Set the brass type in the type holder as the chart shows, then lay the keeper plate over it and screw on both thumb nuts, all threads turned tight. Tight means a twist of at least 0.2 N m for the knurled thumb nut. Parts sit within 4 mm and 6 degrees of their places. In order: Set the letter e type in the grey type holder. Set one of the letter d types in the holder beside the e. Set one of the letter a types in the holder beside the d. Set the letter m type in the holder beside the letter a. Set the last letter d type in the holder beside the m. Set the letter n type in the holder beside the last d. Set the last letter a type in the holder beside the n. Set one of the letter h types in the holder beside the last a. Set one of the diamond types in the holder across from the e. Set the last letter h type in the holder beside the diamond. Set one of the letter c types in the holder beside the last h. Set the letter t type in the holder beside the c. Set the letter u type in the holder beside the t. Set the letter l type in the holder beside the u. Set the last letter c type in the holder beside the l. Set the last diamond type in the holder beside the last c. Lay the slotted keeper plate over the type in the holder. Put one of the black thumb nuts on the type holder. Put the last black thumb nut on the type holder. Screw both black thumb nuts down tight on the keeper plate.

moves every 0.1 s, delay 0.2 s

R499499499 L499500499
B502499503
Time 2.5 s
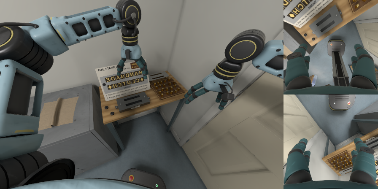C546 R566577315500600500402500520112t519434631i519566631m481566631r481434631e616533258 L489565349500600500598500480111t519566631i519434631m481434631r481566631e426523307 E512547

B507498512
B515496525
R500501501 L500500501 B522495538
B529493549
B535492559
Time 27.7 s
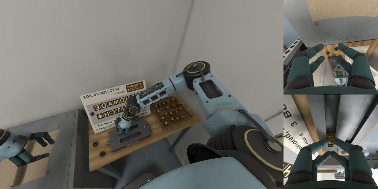C544 R466638313458588480542500409009t519488629i519514631m481506628r481495628e556552331 L399609279529596506478500597033t519525631i519476631m481476631r481524631e379545200 E472545

R502493499m500502500
R504482500500501500500
R516475506500507500500e524484497
R538477517500516500500m500506501r500494501e544483491
R557483526500524500500t500499501m500507502r500492502e568495482
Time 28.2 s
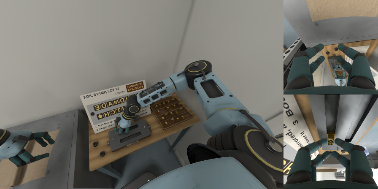C544 R467635313458588481541500409017t519484630i519517631m481509629r481491628e558551331 L399609279529596506478500597033t519525631i519476631m481476631r481524631e379545199 E472545

R570491531500529500500t500498501m500507502r500493502e580506472
R575496533500531500500t500498501r500495501e583513462
R577499534500532500500m500503501r500497501e579515453
R577500534500532500500
R576500534500532500500
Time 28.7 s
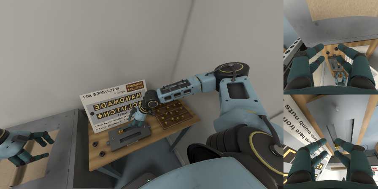C544 R489629324453588496508500400019t519482631i519518631m481517631r481483630e582549324 L399608279529596506478500597033t519525631i519476631m481476631r481524631e379545199 E472545

R577501534500532499500
R577501534500532499500
R576502533500531499500
R574504532500530499500
R565508527500526499500
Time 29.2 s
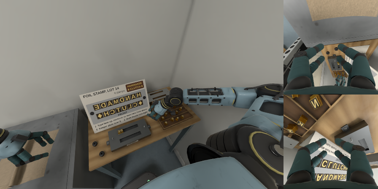C544 R519628339455588516466500406020t519482631i519518631m481518631r481482631e607554301 L399607279529596506478500597033t519525631i519476631m481476631r481524631e379545200 E472545

R549511521500520499500
R531511512500513499500
R517507506
R507504502
R503501500
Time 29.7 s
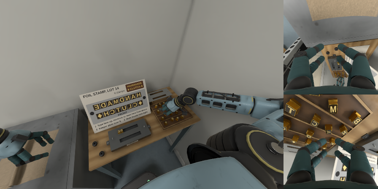C544 R540632348462588528440499420020t519482631i519518631m481518631r481482631e615556286 L399607279529596506478500597033t519525631i519476631m481476631r481524631e379545200 E472545

hold
hold
R502506498
R503512497m500499500r500501500
R503516497t500503499i500495498m500494498r500506498
R501515498t500504500i500496500m500495500r500504500
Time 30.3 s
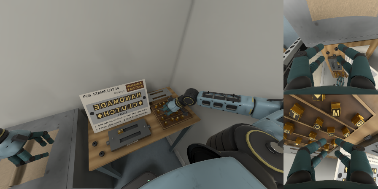C544 R541633349463588528439500421020t519482631i519518631m481518631r481482631e615556286 L399607279528596506478500597033t519525631i519476631m481476631r481524631e379545200 E472545

R501512499r500504501
R501508499t500503501i500498501m500497501r500503501
R500504499t500504500i500502500m500496500r500504500
Rt500504498i500493497m500494497r500507497
Rt500511495i500480491m500483491r500518491
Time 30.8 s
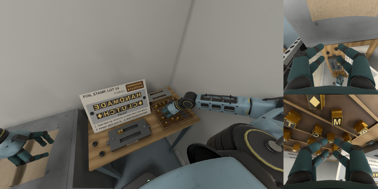C544 R542638348463588528439500421013t519486631i519515631m481512631r481487631e614556288 L399607279529596506478500597033t519525631i519476631m481476631r481524631e379545200 E472545

R500498499t500517491i500469484m500474484r500526484
R500490499t500519490i500469483m500476485r500524485
R498480498500502499500t500520490i500469482m500476485
R487470495496511496500r500523485
R474467491492522493500
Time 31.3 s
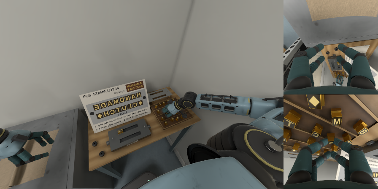C544 R541637348463588528439500421009t519488630i519513630m481505628r481495628e614556287 L399607279529596506478500597033t519525631i519476631m481476631r481524631e379545200 E472545

R460473487488534490500
R452484484486543489500
R447493482486548490500e444486580
R445498480486551493500e433485575
R445499477489552496500e430487564
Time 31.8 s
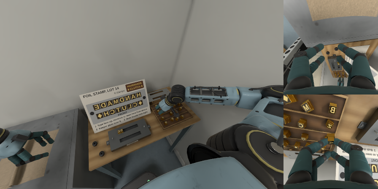C544 R530628344483595526414499449009t519488630i519513630m481505628r481495628e609554299 L399607279528596506478500597033t519525631i519476631m481476631r481524631e379545200 E472545

R445499474492553498500e427491553
R445498472498553500500e426497543
R445498470502553499500e424501535
R444498469507552498500e416504528
R443498468510552496500e406505520
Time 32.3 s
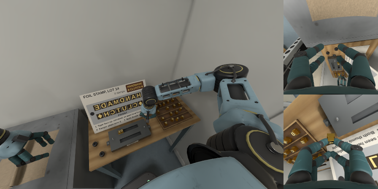C544 R508629335504598518402501518009t519488630i519513630m481505628r481495628e582551324 L399608279528596506478500597033t519525631i519476631m481476631r481524631e379545200 E472545

R443499468513551492500
R444499468514549489500
R449503470513544487500
R456507473510537488500
R471513481507524492500
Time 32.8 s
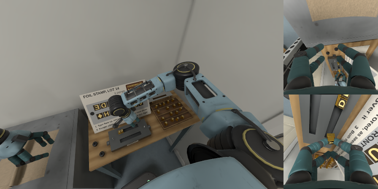C544 R487628323529593521437502578009t519488630i519513630m481505628r481495628e545553331 L399608279528596506478500597033t519525631i519476631m481476631r481524631e379545199 E472545

R485515489504513496500
R496512496
hold
hold
hold
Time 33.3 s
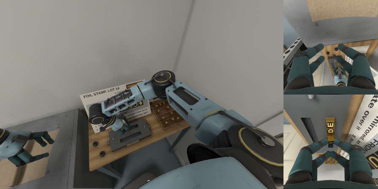C544 R478632317544588518461500592009t519488630i519513630m481505628r481495628e524559326 L399608279529596506478500597033t519525631i519476631m481476631r481524631e379545200 E472545

R501500499
hold
hold
hold
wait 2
R502499500
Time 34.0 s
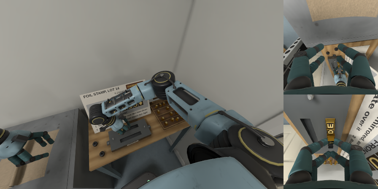C544 R478633317543588519461500592009t519488630i519513630m481505628r481495628e524560325 L399608279529596506478500597033t519525631i519476631m481476631r481524631e379545199 E472545

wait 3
R501501499500499500500
R500503498
R500505498
R501506499
R501507499
R500507499
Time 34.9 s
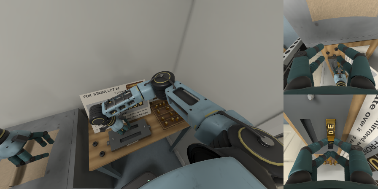C544 R477634317543588519460500592009t519488630i519513630m481505628r481495628e524560325 L399608279529596506478500597033t519525631i519476631m481476631r481524631e379545200 E472545

R499506499
R499505499
R499503499
hold
hold
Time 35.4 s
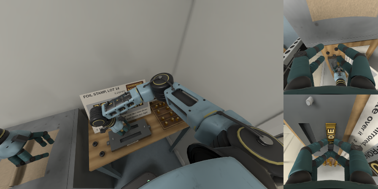C544 R477636317543588519460500592009t519488630i519513630m481505628r481495628e523562325 L399608279529596506478500597033t519525631i519476631m481476631r481524631e379545200 E472545

hold
R502500499t500515493i500476487m500482489r500518489
Rt500505498i500491497m500494497r500506497
Rt500499500i500501500m500501500r500499500
R502497500t500497500i500503500m500503500r500497500
R503487500500499500500t500497500i500504500m500503500r500497500
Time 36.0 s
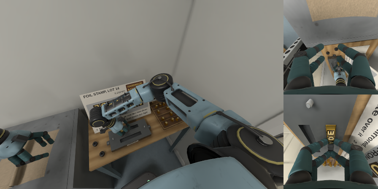C544 R477637317543588519460500592009t519488630i519513630m481505628r481494628e523562324 L399608279529596506478500597033t519525631i519476631m481476631r481524631e379545200 E472545

R508477502500498500500e507485505
R528475507500494500500i500501500m500504501r500496501e528479513
R551480514500490500500t500499500m500507501r500494501e550479518
R570488519500487500500t500498500i500501500m500507502r500493502e565480518
R579494521499485500500t500498501m500506502r500494502
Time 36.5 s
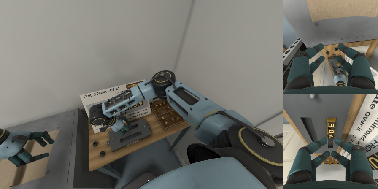C544 R479632317543588520458500591017t519484630i519517630m481509628r481490628e526558326 L399608279529596506478500597033t519525631i519476631m481476631r481524631e380545200 E472545

R581497521499484499500m500504502r500496502
R581499520499484499500m500503501r500497501
R581499520500484499500
R582499520500484499500i500500501e592492477
R582500519500484499500e596499464
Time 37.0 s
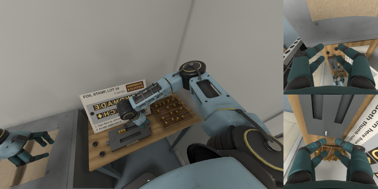C544 R507629326537589528440500580020t519482631i519518631m481517631r481483631e555551331 L399608279529596506478500597033t519525631i519476631m481476631r481524631e379545199 E472545

R581501519500484499500e598510447 Le500498502
R579502518500484499500e593516433
R575505518500485499500
R560508514501488498500
R543511510501492498500
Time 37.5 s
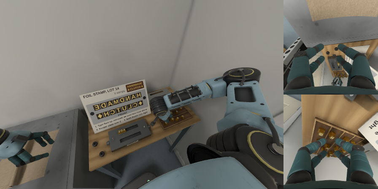C544 R538629335529589535424500565020t519482631i519518631m481518631r481482631e593552316 L399608279529596506478500597033t519525631i519476631m481476631r481524631e379545199 E472545

R524509505501495499500
hold
hold
hold
hold
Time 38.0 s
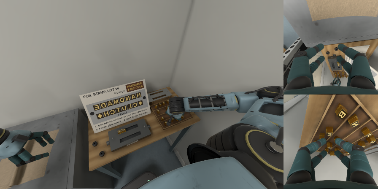C544 R555632340526589538417500556020t519482631i519518631m481518631r481482631e609555299 L399608279529596506478500597033t519525631i519476631m481476631r481524631e379545200 E472545

hold
hold
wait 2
R499500499
hold
hold
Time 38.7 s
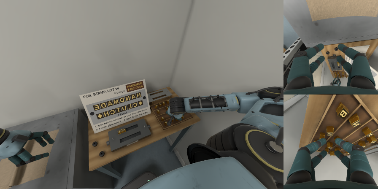C544 R555633340526588539417500556020t519482631i519518631m481518631r481482631e609555298 L399608279529596506478500597033t519525631i519476631m481476631r481524631e379545200 E472545

hold
R501505498
R501511497t500501500i500498500m500499500r500501500
R500516497t500504499i500493498m500494498r500506498
R500516498t500505500i500494500m500496500r500505500
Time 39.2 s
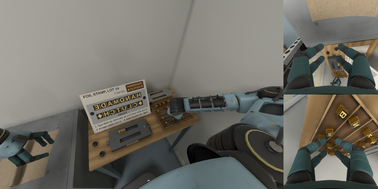C544 R555633339526588539417500556020t519482631i519518631m481518631r481482631e609555299 L399608279529596506478500597033t519525631i519476631m481476631r481524631e379545200 E472545

R500513499t500505500i500495500m500496500r500504500
R500508498t500504501i500496501m500497501r500503501
R500504499t500499500i500500499m500496501r500504501
Rt500503499i500497499m500499500r500501500
Rt500511495i500485493m500489494r500512494
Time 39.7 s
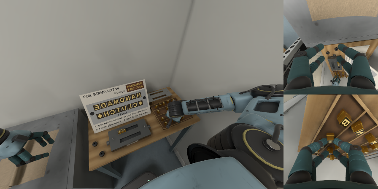C544 R555639339526588539417500556012t519485632i519513632m481513631r481487631e607556302 L399608279528596506478500597033t519525631i519476631m481476631r481524631e379545200 E472545

R501499499t500518492i500475487m500479488r500521488
R501491499t500521490i500470483m500476486r500524485
R499481499500499500500t500521490i500469482m500479487r500521487
R489471498497490502500t500521489i500468480m500478486r500522486
R477467496493479503500
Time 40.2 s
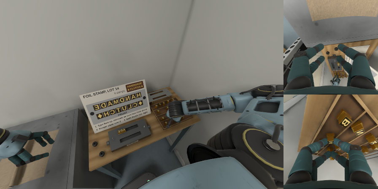C544 R555638339526589539417500556009t519488631i519512631m481505628r481495628e607556301 L399608279529596506478500597033t519525631i519476631m481476631r481524631e379545200 E472545

R465473494489467504500i500468481m500479487
R456483493486459505500
R449492492485454504500
R446497492485452502500
R443499490487450500500
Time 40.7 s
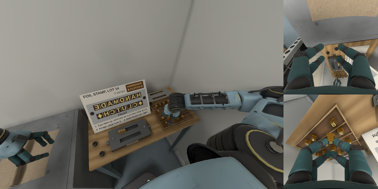C544 R543628337509594533403501523008t519488630i519512631m481505628r481495628e609555299 L399608279529596506478500597033t519525631i519476631m481476631r481524631e379545200 E472545

R442500488489450499500
R441500485492449499500i500467480m500478486
R442500483494449499500
R443500482498448500500e458495535
R443500481500448502500e458494530
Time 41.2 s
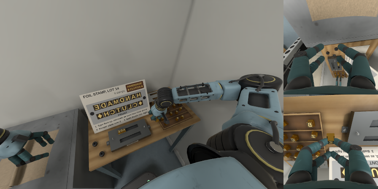C544 R520628333493598518410501457008t519488630i519512631m481505628r481495628e599553311 L399608279528596506478500597033t519525631i519476631m481476631r481524631e379545200 E472545

R445499481502449504500
R446499481504449507500
R448498480504450510500
R450499480503450513500
R452499480502451516500
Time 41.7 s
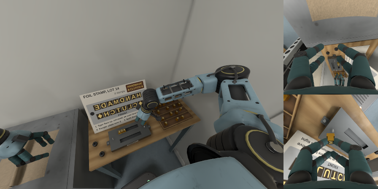C544 R498628325480598509459500409008t519488630i519512631m481505628r481495628e583551323 L399608279528596506478500597033t519525631i519476631m481476631r481524631e379545200 E472545

R455501482500452517500e479503509
R460504484499457517500e478505508
R466508488498463515500e479509507
R477512492498475511500
R488515496
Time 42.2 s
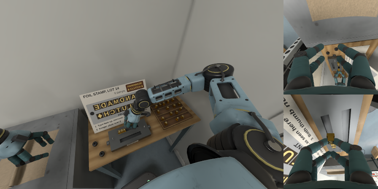C544 R479628318461592490523499403008t519488630i519512631m481505628r481495628e574552327 L399607279528596506478500597033t519525631i519476631m481476631r481524631e379544200 E472545

R497512498
hold
hold
R501501499
hold
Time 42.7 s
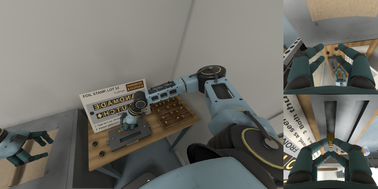C544 R475632316457588481539500408008t519488630i519512631m481505628r481495628e570555329 L399607279529596506478500597033t519525631i519476631m481476631r481524631e379545199 E472545

hold
hold
R501501499500499500500
R500502499
R500504499
R500506499
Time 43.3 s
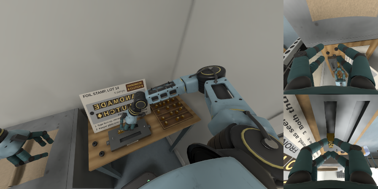C544 R475632316457588481539500408008t519488630i519512631m481505628r481495628e570555329 L399607279529596506478500597033t519525631i519476631m481476631r481524631e379545199 E472545

R501507499
R500507499
R499507499
R498505499
R499503499
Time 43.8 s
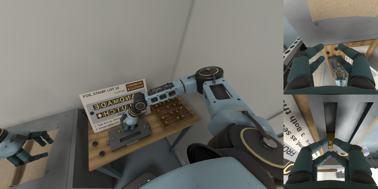C544 R474635316457588481540500408008t519488630i519512631m481505628r481495628e569556329 L399607279529596506478500597033t519525631i519476631m481476631r481524631e379545200 E472545

hold
hold
hold
R500500499t500510496i500482492m500488494r500512494
R500501499t500499500i500499500m500501500r500501500
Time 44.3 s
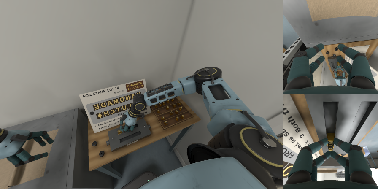C544 R474636316457588481540499408008t519488630i519512631m481505628r481495628e568557329 L399607279529596506478500597033t519525631i519476631m481476631r481524631e379545200 E472545

R500500499t500498500i500502500m500502500r500498500
R501497499t500497500i500504500m500504500r500496500
R502488500t500497500i500504500r500496500
R506478503500503500500r500497500
R522476514500514500500i500502500m500505501r500495501
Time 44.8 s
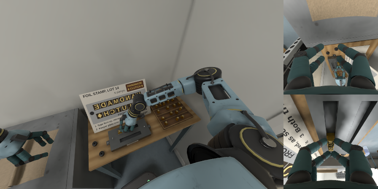C544 R474635316457588481540500408015t519484631i519516631m481509628r481492628e568557329 L399607279529596506478500597033t519525631i519476631m481476631r481524631e379545200 E472545

R541480525500527500500m500506502r500494502
R556488535500537500500t500499500m500506502r500493502
R562494539500541500500m500505502
R564498540500543500500r500496501
R564499541500543500500
